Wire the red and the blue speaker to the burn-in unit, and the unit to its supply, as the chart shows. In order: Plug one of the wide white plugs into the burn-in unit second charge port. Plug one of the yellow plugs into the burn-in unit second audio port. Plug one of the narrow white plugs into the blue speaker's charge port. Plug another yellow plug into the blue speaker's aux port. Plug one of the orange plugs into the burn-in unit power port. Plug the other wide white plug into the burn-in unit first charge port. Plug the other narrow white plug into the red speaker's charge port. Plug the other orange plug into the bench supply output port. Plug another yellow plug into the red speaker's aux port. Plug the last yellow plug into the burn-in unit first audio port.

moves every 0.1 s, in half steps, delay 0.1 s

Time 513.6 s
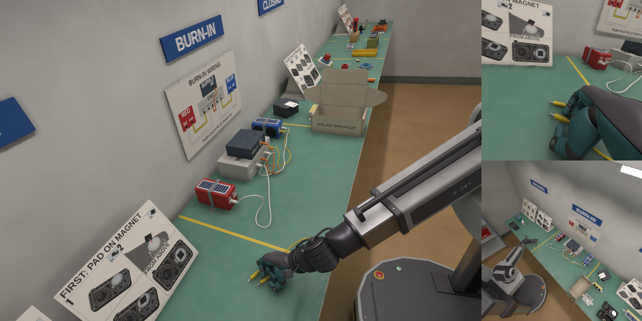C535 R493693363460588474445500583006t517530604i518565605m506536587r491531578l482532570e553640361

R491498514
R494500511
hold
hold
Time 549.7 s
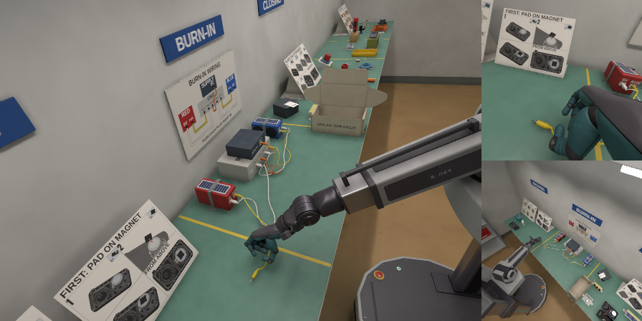C535 R490686376474588460416500554006t517530604i518565605m506536587r492532578l482532570e551634385

hold
hold
hold
R489510488
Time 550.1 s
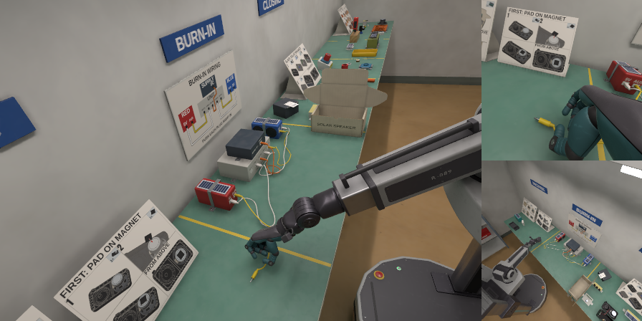C535 R490687376475588460415500553006t517530604i518565605m506536587r492532578l482532570e551635385

R479522476498500499500
R477530473
R484532480
R490530486
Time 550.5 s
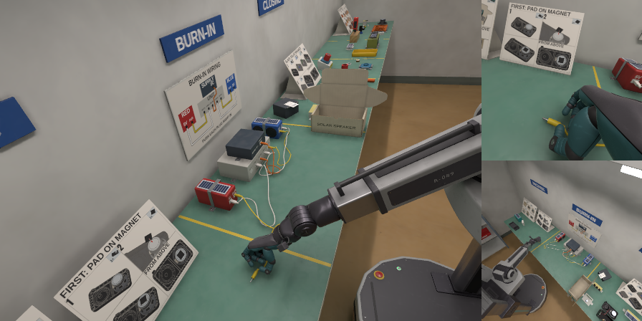C535 R486692371475588459415500553006t517530604i518565605m506536587r492532578l482532570e547639381

R494526494
R496514499
hold
Ri500501501
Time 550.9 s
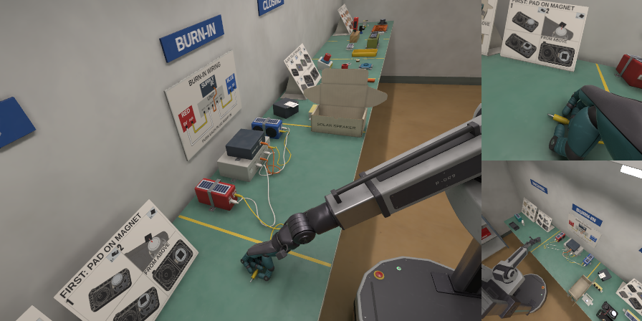C535 R485696369475588459415500553006t517530604i518565604m506536587r492532578l482532570e546644379

hold
R499502502
hold
R497504501
R497506501i499501501
Rt500501500i500499500
Rt500505501i500496500
hold
R500506500i501496500
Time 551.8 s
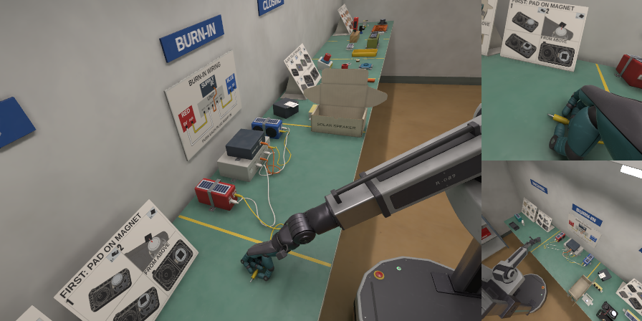C535 R485696369475588459415500553003t518532604i518563604m506536587r492532578l482532570e545644379

Ri501496499
Rt499502500i500496499
Rt499502500i500496499
Rt499503500i500496499
